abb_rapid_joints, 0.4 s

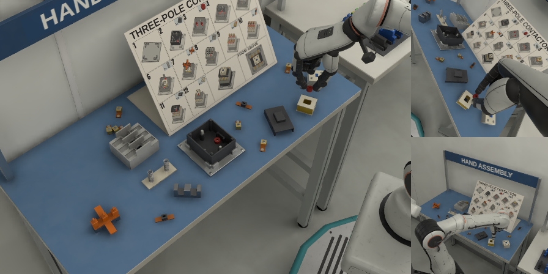R joints 42 -18 128 19 62 -87, 424 -172 85, -3 0 -100, 98 19 -3, 2, tips 21 50 177, 22 83 178, 9 62 103, -14 57 92, -30 56 83. Torso joints 337. Base. Camera 230 835 1115, 28 -55 -79, -89 -45 0
MoveAbsJ [41.8,-17.6,128.0,19.4,61.6,-87.5], vmax, fine, tool0;
g_MoveTo 1.8;
Set_thumb [21.2,49.6,176.6];
Set_index [22.3,83.1,178.4];
Set_middle [9.2,62.2,103.4];
Set_ring [-13.9,56.7,91.8];
Set_little [-29.9,55.8,82.6];
Set_torso [336.6];
Set_base [0.0,0.0,0.0];

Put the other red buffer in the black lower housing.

MoveAbsJ [20.2,-17.9,127.4,8.4,44.3,-44.7], vmax, fine, tool0;
g_MoveTo 0.0;
Set_thumb [21.4,51.6,176.1];
Set_index [22.3,81.3,177.8];
Set_middle [9.1,62.1,103.1];
Set_ring [-14.0,56.9,91.7];
Set_little [-29.5,55.8,82.5];
Set_base [0.0,-0.2,0.0];
